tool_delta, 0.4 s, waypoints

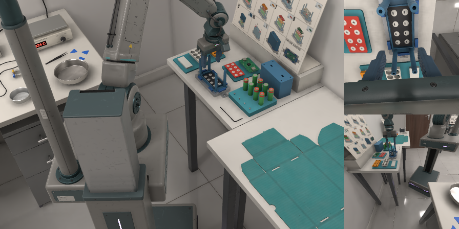R 87 997 1286, -7 99 13, -88 0 -48, 53. Base. Camera 1899, -4 70 71, 100 6 0

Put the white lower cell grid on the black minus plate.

R421479499500508500503 B500500500
